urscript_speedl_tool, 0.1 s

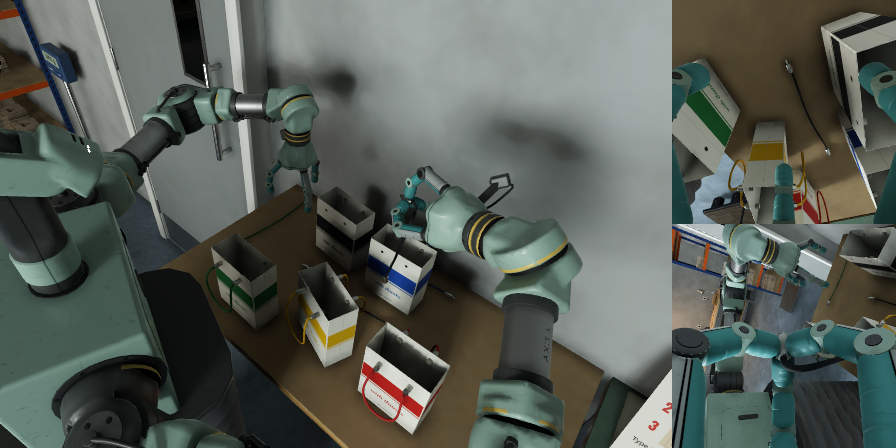R 137 428 526, -48 34 81, 10 94 -33, 6, tips 0 -12 132, 10 4 133, -9 4 133. L -58 684 855, 0 100 0, 58 0 81, 121, tips 0 69 147, 59 -34 146, -59 -34 147. Base. Camera 1801, 4 68 73, 100 -6 0

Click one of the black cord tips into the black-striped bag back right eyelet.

speedl(in_tool([0.000, 0.000, 0.000, 0.00, 0.00, 0.00]), a=5) # right
rq_move(241) # right
set_thumb([0.000, 0.000, 0.000]) # right
set_index([0.000, 0.000, 0.000]) # right
set_middle([0.000, 0.000, 0.000]) # right
speedl(in_tool([0.000, 0.000, 0.000, 0.00, 0.00, 0.00]), a=5) # left
rq_move(37) # left
set_thumb([0.000, 0.000, 0.000]) # left
set_index([0.000, 0.000, 0.000]) # left
set_middle([0.000, 0.000, 0.000]) # left
set_base([-0.026, 0.103, -0.43])
